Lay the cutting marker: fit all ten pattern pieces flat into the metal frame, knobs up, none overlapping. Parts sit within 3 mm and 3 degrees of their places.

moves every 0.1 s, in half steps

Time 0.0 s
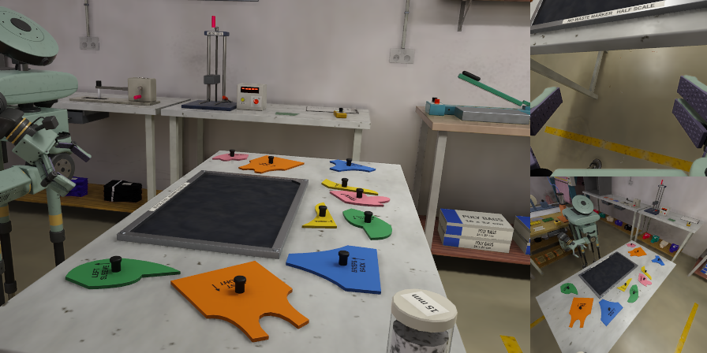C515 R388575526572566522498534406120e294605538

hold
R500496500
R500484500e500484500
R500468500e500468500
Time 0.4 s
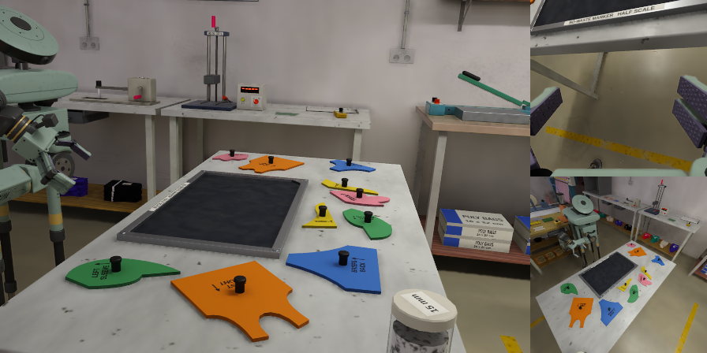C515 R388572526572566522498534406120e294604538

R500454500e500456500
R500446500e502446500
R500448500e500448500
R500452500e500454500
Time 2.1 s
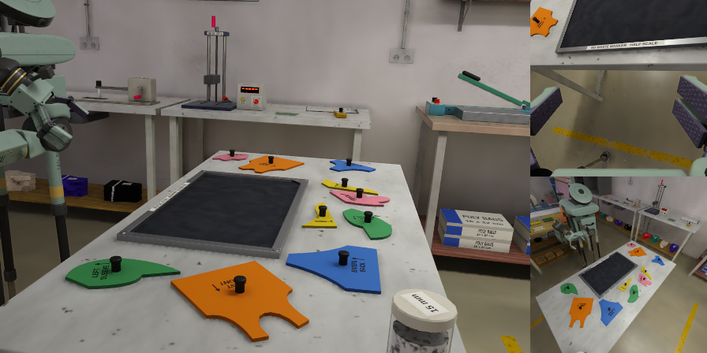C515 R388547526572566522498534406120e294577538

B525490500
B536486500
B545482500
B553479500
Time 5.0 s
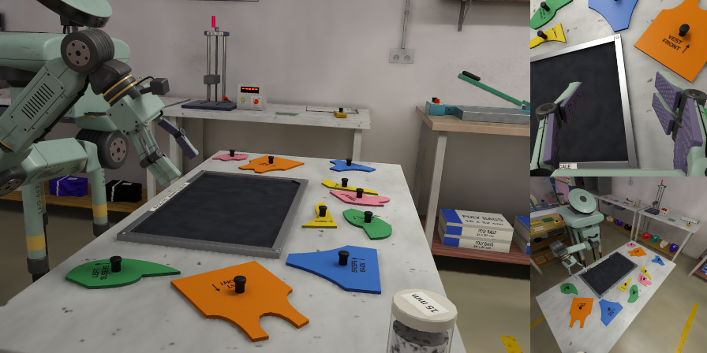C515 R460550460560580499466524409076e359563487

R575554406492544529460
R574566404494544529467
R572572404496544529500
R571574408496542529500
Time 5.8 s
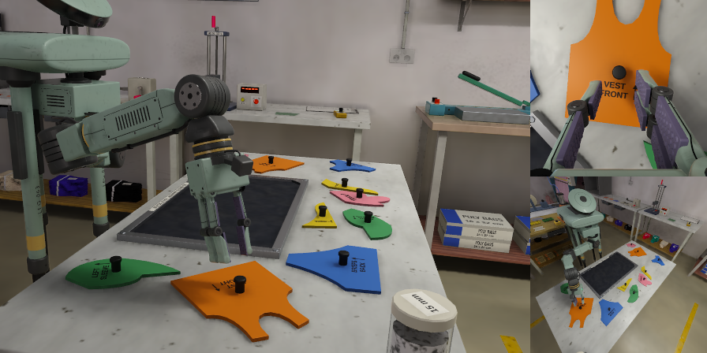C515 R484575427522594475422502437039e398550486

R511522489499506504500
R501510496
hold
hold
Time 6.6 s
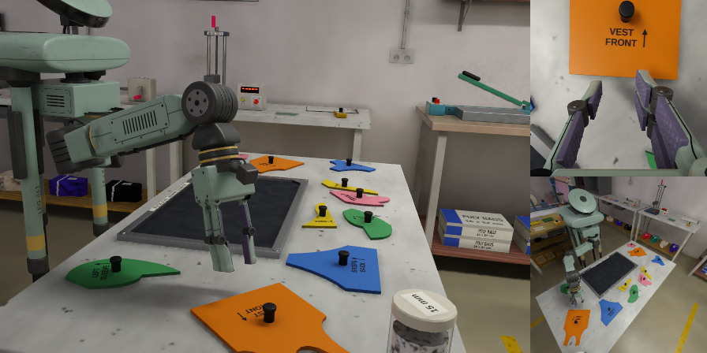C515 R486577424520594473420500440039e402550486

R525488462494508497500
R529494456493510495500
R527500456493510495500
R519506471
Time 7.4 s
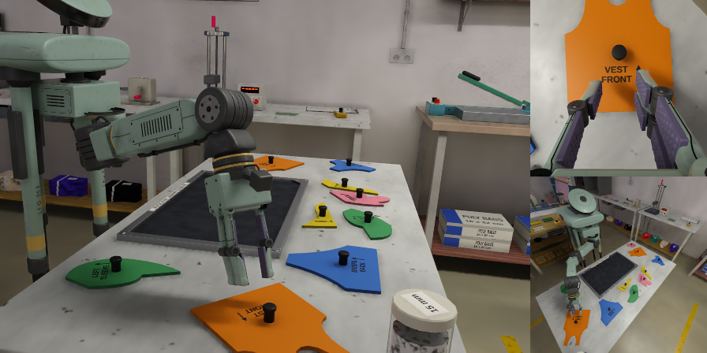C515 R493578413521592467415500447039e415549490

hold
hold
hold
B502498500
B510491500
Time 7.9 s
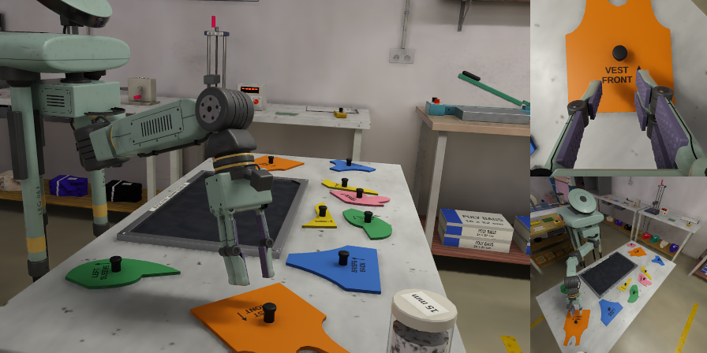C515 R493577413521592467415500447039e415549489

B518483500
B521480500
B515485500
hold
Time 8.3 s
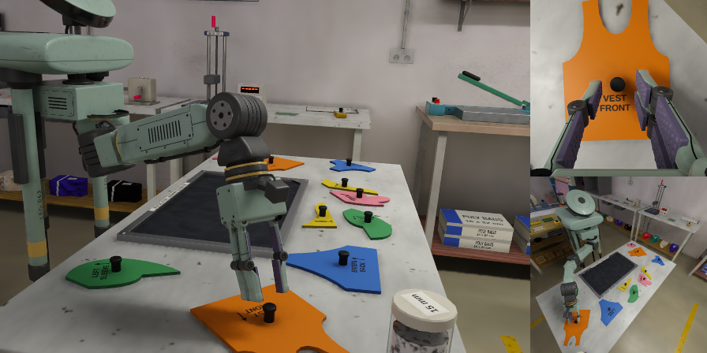C515 R498578404520592467415500447039e419549481

hold
hold
hold
hold
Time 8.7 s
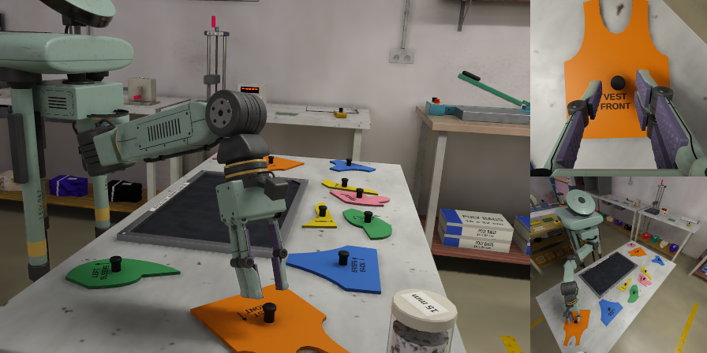C515 R498578405521592467415500447038e419549481

hold
hold
R502508500
R502516498
R503524494
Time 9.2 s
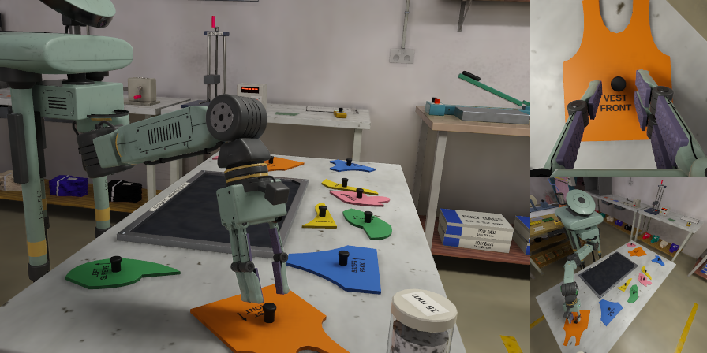C515 R498579404521592467415500447039e419549480

R505528491500500500493
R505526493
R503518496
R501508496
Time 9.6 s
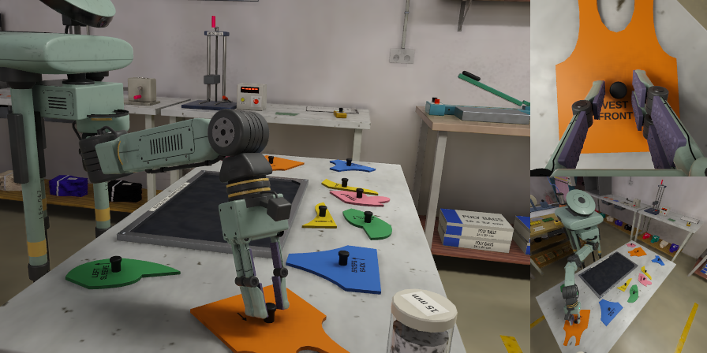C515 R499584403521592467415500447032e420552480

hold
hold
R500500502500500500484
hold
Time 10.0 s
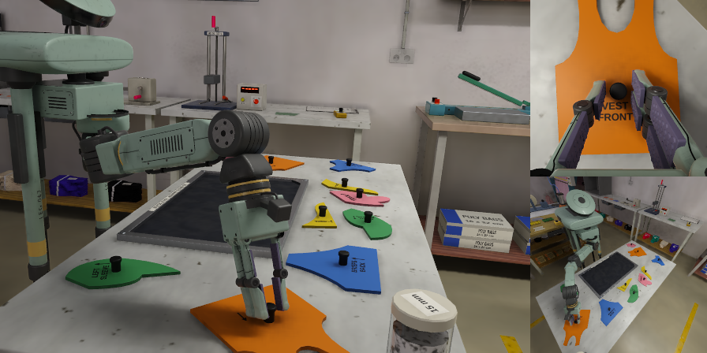C515 R499585403521592467415500447030e420552480

R500500500
hold
hold
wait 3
R500494500
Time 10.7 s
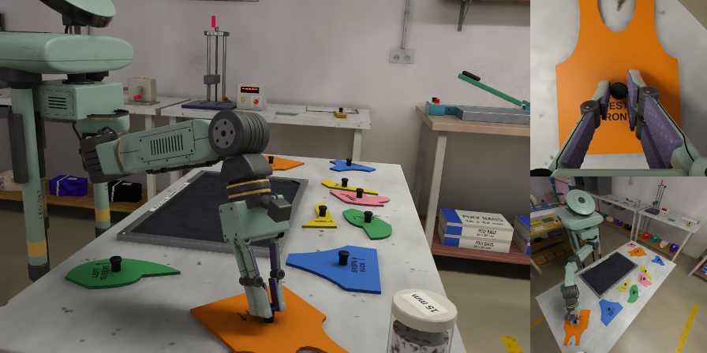C515 R499585403521592467415500447018e421552480

R500484502
R498464514500498500500
R496446531500496500500
R489440558500492500500
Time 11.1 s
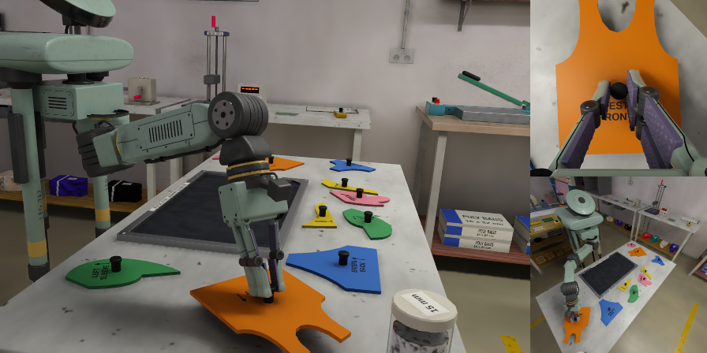C515 R499578406521592467416500446018e419549480

R484444581500490500500
R482460597500488500500
R482476609502486500500
R482492613502484500500
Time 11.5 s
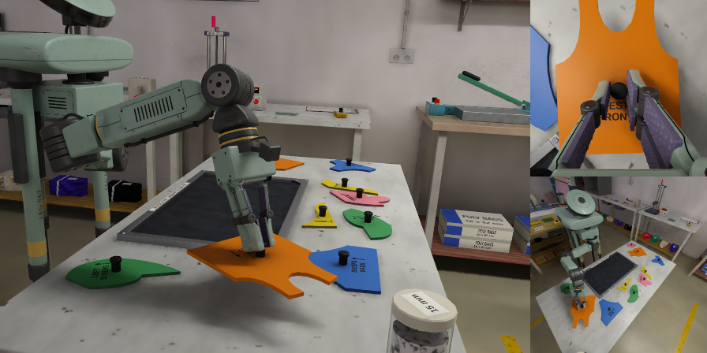C515 R495569428524592469422500438018e403546477

R480498613502484500500
R481500615502484500500
R480500613502484502500e461508497
R482500613502486502500e469510498
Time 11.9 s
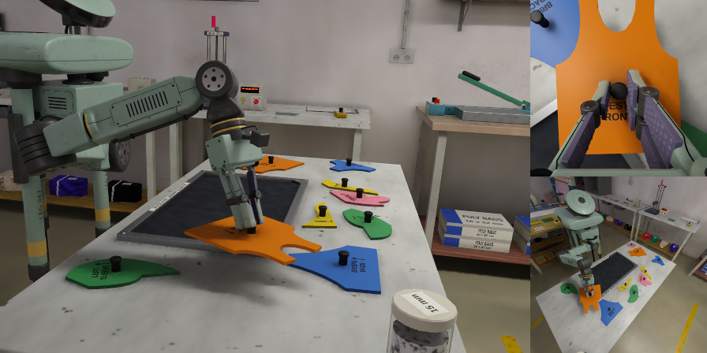C515 R491570452528592471429499430018e392548476

R482500611502486500500
R481498615502484500500
R480498613502484502500
R482500613502484502500
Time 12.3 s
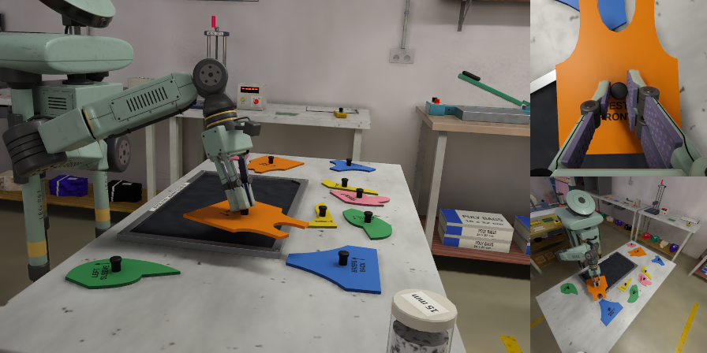C515 R487569475530592474437499422018e387548476

R482500613502486500500
R482500613502486500500
R482498611502484500500
R482498613502484502500e518494500
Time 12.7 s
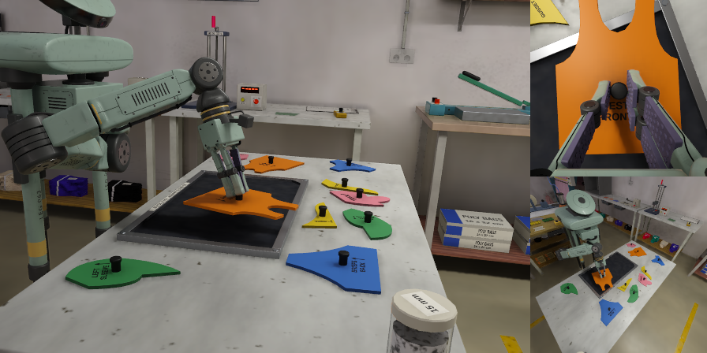C515 R483570499533592478446499416018e386546477

R483498615502484502500
R483500617502484500500
R481500615502484500500
R482498613502486500500
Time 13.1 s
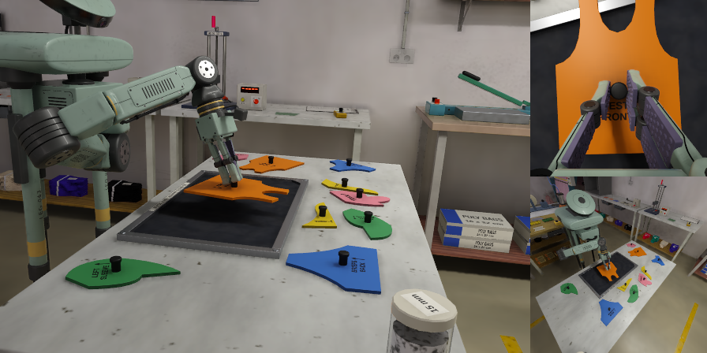C515 R479570523535592482455500411018e392543477

R482498613502486500500
R483498615502484500500
R483498615502484502500
R483502615502484502500e570462527
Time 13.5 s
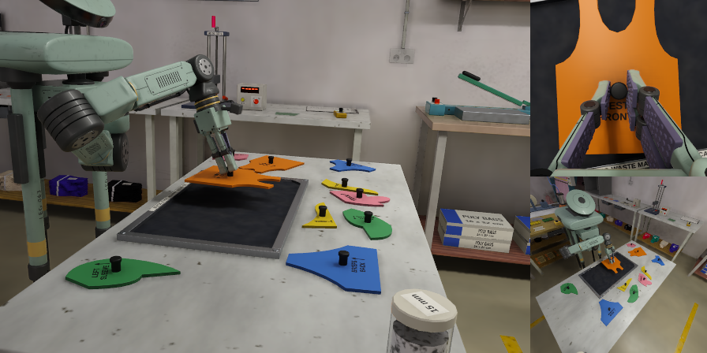C515 R476570543536592485464500407018e403535481

R482508613502484500500e573464531
R484520609502486500500e577468534
R485530601500486500500e593490534
R487538584502488500500e587504531
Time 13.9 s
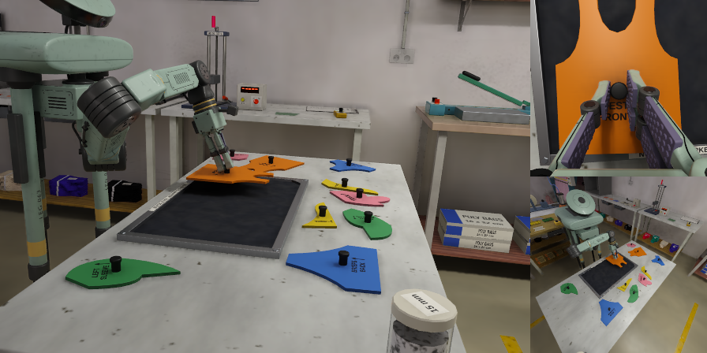C515 R472575568538592489475499403018e420529488

R492536560502492500500e562504524
R494526531e534506514
R496516513e523516503
hold
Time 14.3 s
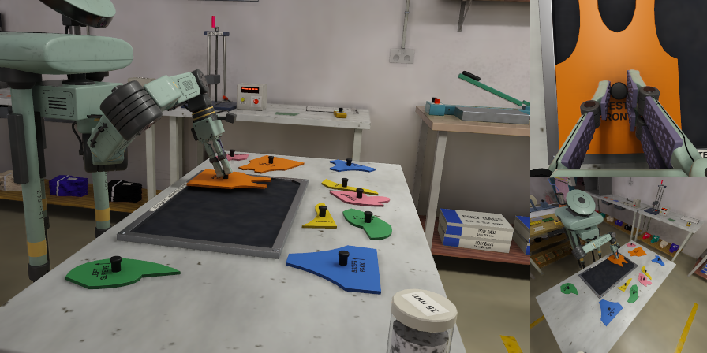C515 R471580574538592491477500403018e429531492

R502500500500498500500
hold
hold
R498500502
R499502504
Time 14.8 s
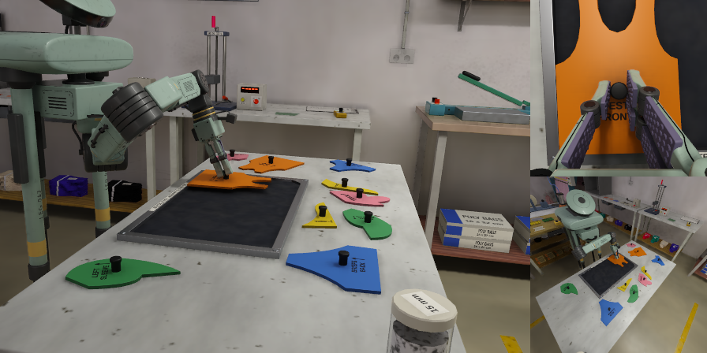C515 R471580574538592491477500403018e430531491

R499504504
R500506502
R498508502
R499508504
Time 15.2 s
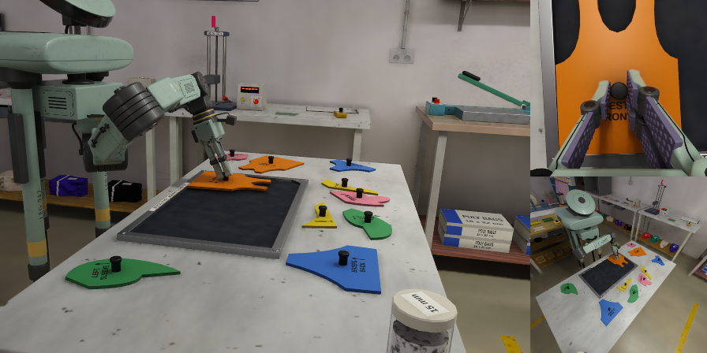C515 R471582575538592491477500403018e431531492

R499506504
R499502504
R498500502
hold
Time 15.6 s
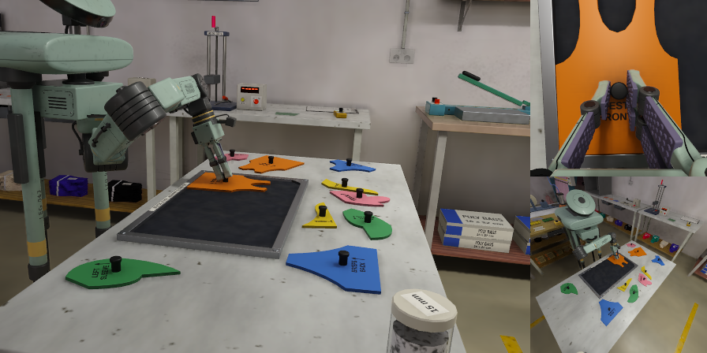C515 R471583576538592491477500403018e431531492

hold
R500500500502500500510
hold
R500500500500500500500
hold
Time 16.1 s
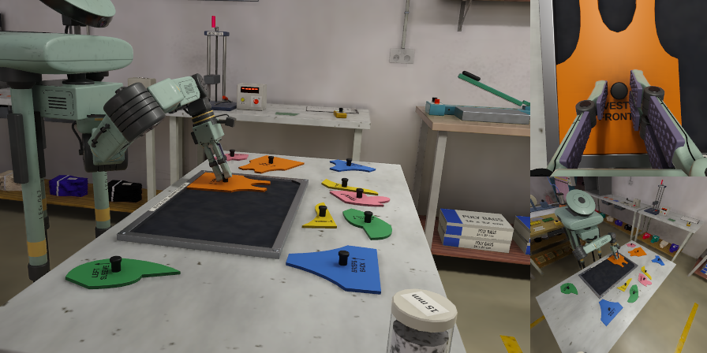C515 R471583576538592491477500403029e431531492

hold
hold
R500496500500500500510
R500490500
R500476502
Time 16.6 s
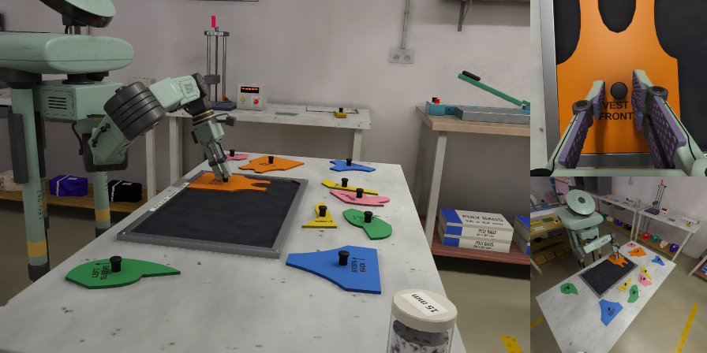C515 R471582576538592491477500403034e431531492

R503462506
R509456521500494500500
R519460540500486502500
R530472563500480502500e568502544
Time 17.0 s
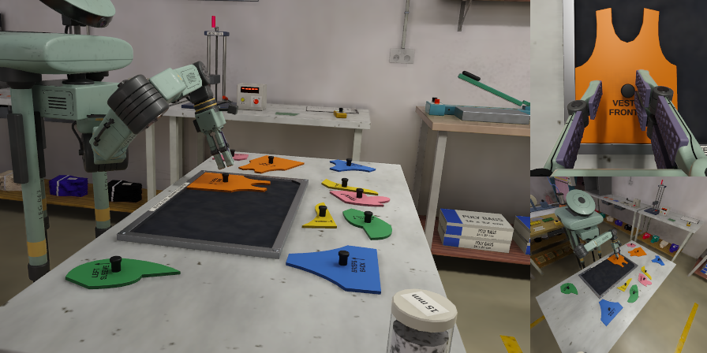C515 R473574580538592493482500402038e433527496

R541486581500474502500e592518559
R547496597500470502500e592514571
R549500601500470502500e576502575
R549498603500468500500e570504576
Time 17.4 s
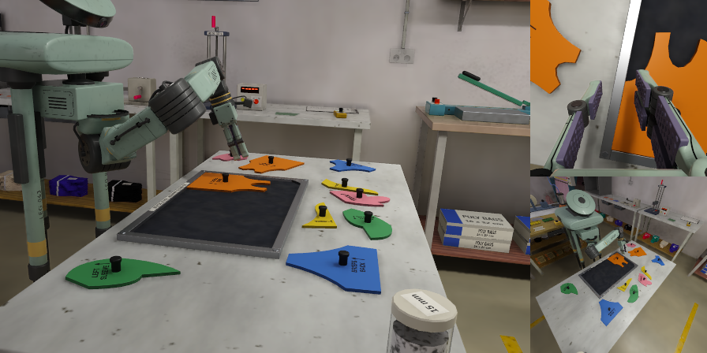C515 R482572599536593500502500400038e452529510

R549500603500468500500e577530579
R549500603502468502500e573538581
R549502601500468502500e557524579
R549504599500468500500e544514577
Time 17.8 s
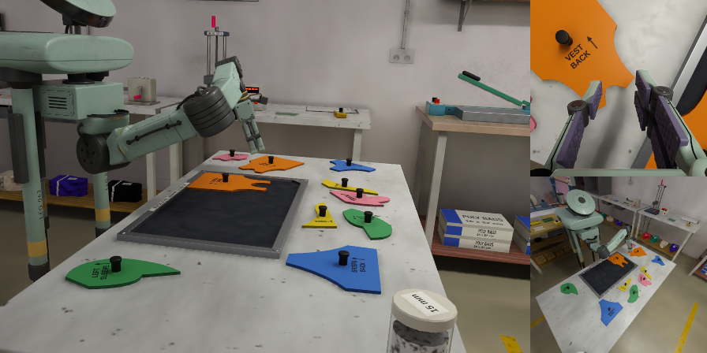C515 R493572620534594508525500403038e466534527

R547510599500470500500
R543518585502474500500
R532524564502480500500
R519524538502486500500
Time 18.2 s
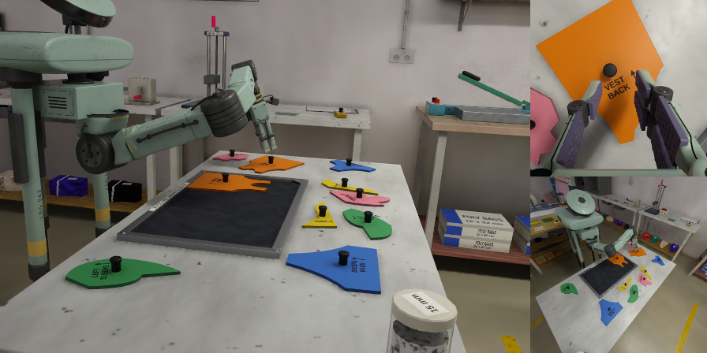C515 R501575638530594514542500409038e473537541

R510518519
R505510505
hold
hold
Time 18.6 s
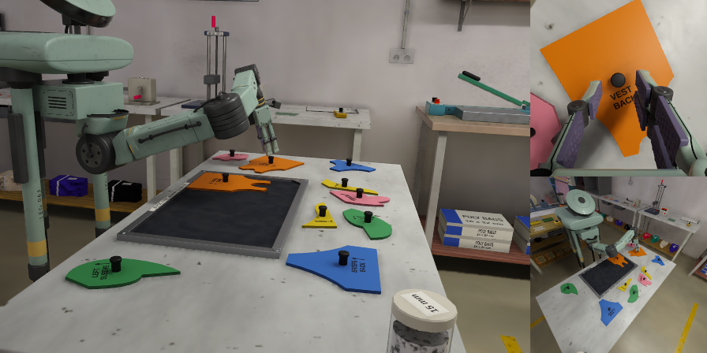C515 R503578640530594515545500411038e474539543

hold
R502506502
R504514503
R507524505
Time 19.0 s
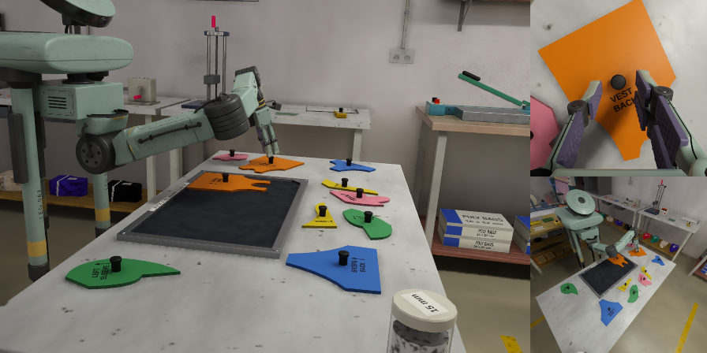C515 R503579641530594516545500411038e474539543

R509530507500500498494
R509526505
R506520503
R504508501
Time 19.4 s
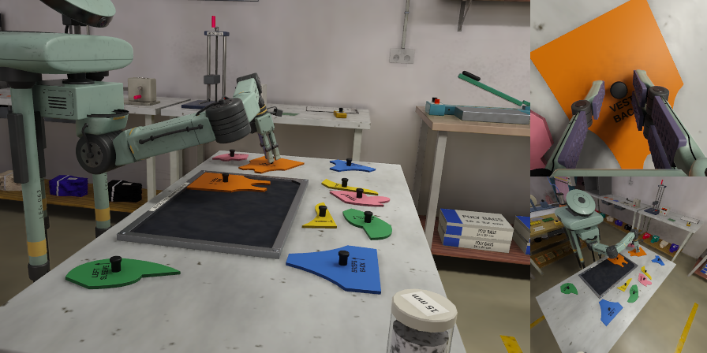C515 R505585642531594515545500411032e475542544

hold
R500500500
R500500500500500500483
hold
hold
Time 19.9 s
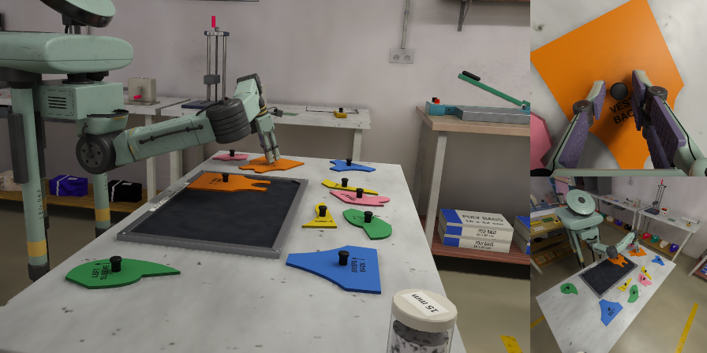C515 R505585642531594516545500411030e475542544

hold
hold
hold
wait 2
R500494500
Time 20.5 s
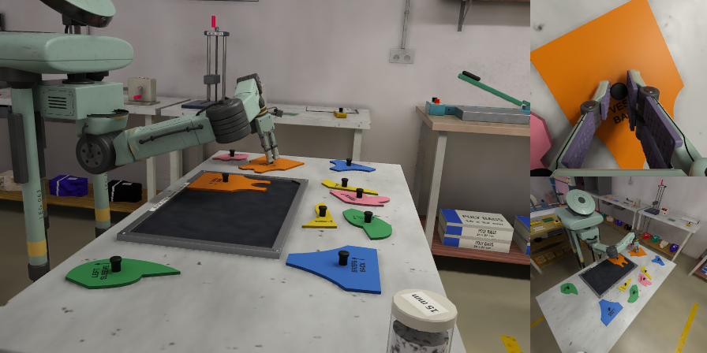C515 R505585642531594515545500411018e475542544

R499484496
R500466486500502500500
R498452472500506500500
R497442448500512500500
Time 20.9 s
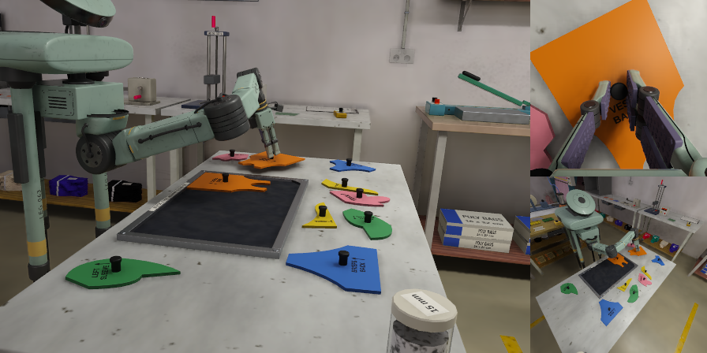C515 R505579639531594515544500410018e474539542

R498444422500516500500e475480445
R498460404500520500500e471492429
R496474392500522500500
R494488390500522500500
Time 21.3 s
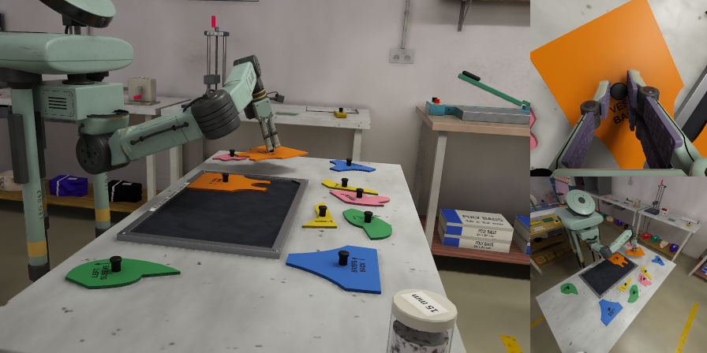C515 R504570620533594511531500405018e467536528

R494496390500522502500
R492500390498524502500
R492500388498524500500
R490500390500524500500
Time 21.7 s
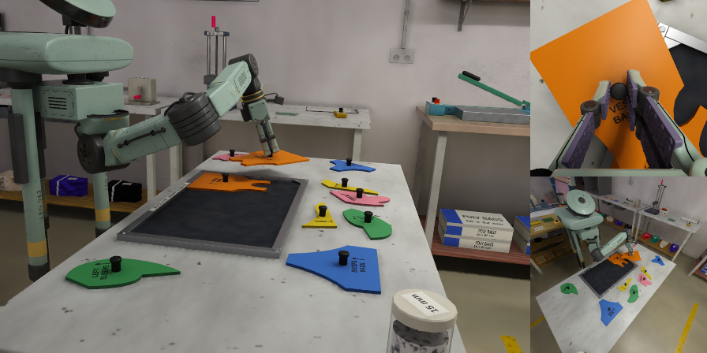C515 R503569597534594505515500401018e457537511

R490500388500524500500e442520427
R488500389498524502500
R488500391498522502500
R486500391498522500500
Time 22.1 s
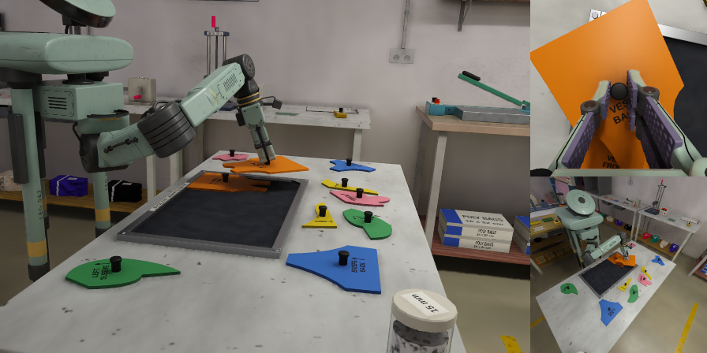C515 R500570577534594500500500400018e444541496

R486498389500524500500e410492443
R484498391500524500500e407486451
R484498389498524500500
R482500393498522500500
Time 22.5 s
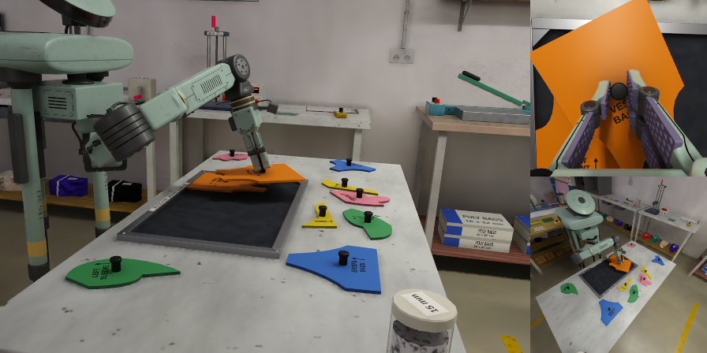C515 R497569550534594494481500402018e425541485

R482500391500524500500e415502469
R480498392500524500500e408488476
R478498390498524500500e413492481
R478500390498522500500
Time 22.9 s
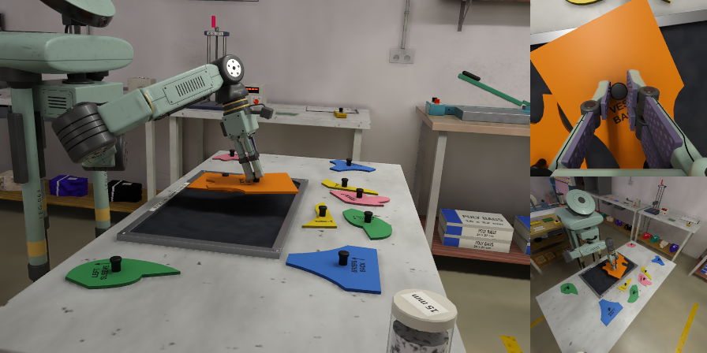C515 R492569528532594488465500406018e407541480

R478500390500524500500
R476502390500524500500
R475508396498522500500
R475522398498522500500
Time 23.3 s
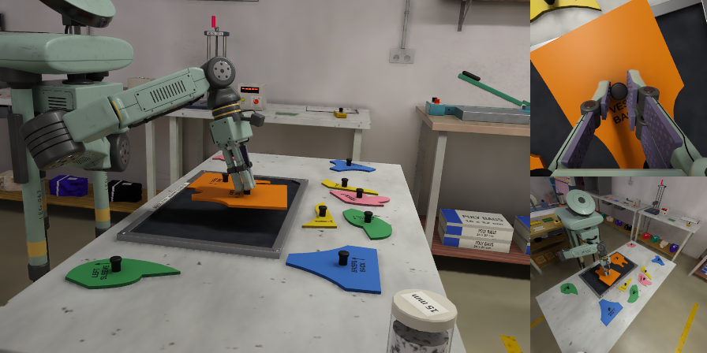C515 R487571505530594483450500414018e393545477

R478534404500522500500
R482538426500516500500
R487536449498512500500
R492526473
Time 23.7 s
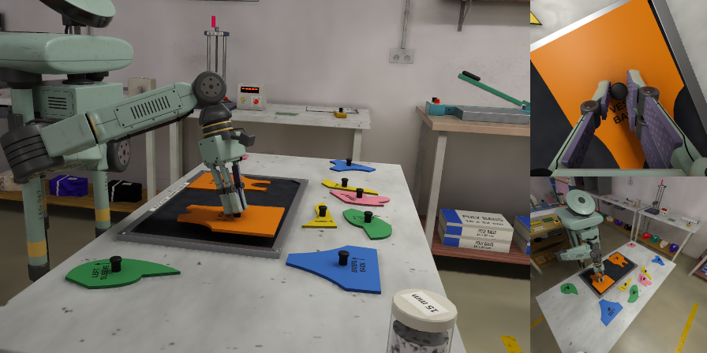C515 R483578488527594479439500420018e385550476

R497516490
R498506498500500500500
hold
hold
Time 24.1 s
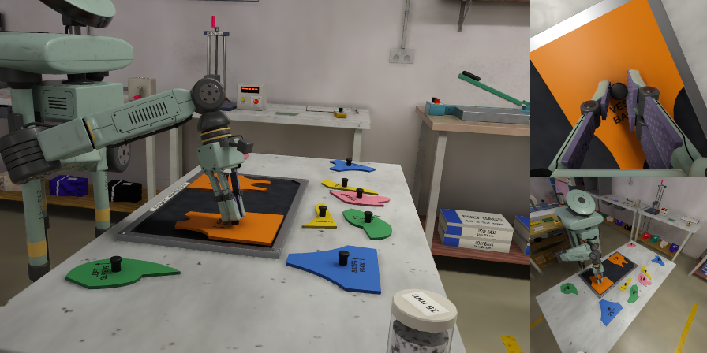C515 R483580487527594479439500421018e384551476

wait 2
R500500500
R500504500
R500508500
R502508500
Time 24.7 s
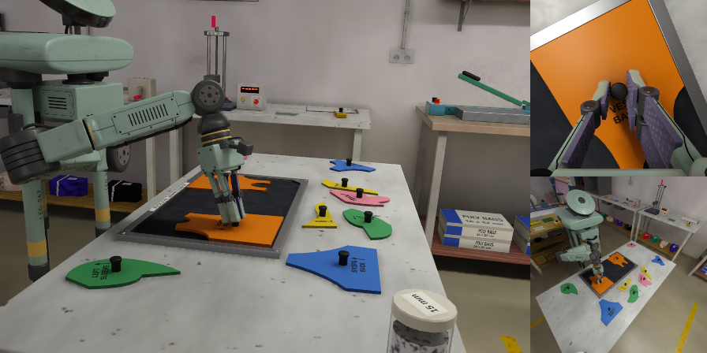C515 R483581487527594479439500421018e384552476

R502508498
R501506496
R501504496
hold
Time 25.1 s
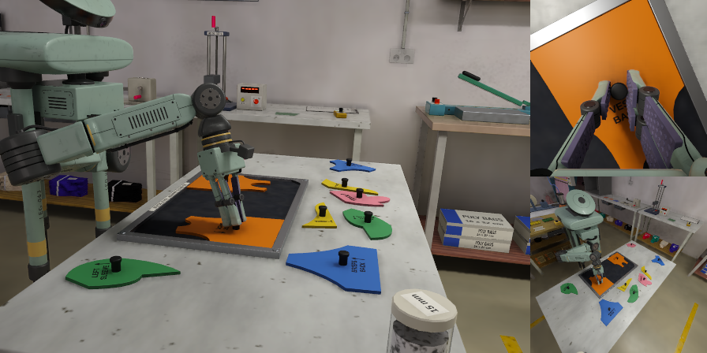C515 R483583486527594479439500421018e384553475

hold
R500500500498500500510
hold
hold
hold
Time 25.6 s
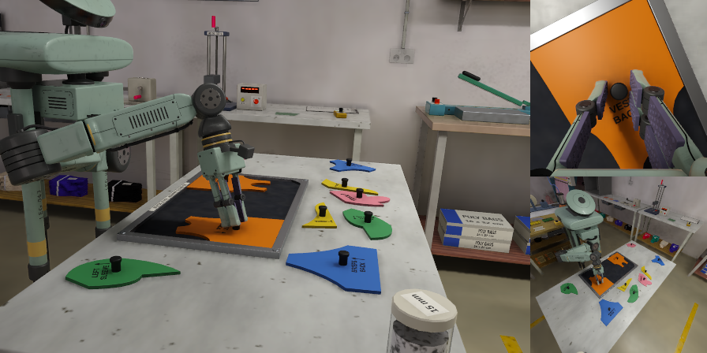C515 R483583486527594478439499421029e384553476

R500498500500500500510
R500494500
R500486500
R502472502
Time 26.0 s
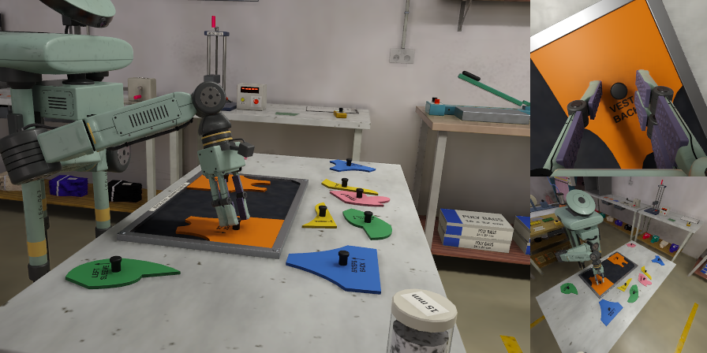C515 R483582486527594478439499421039e384552476

R507462505500496500500e516486502
R524460515502488500500
R542468525502478500500
R563480536500466500500
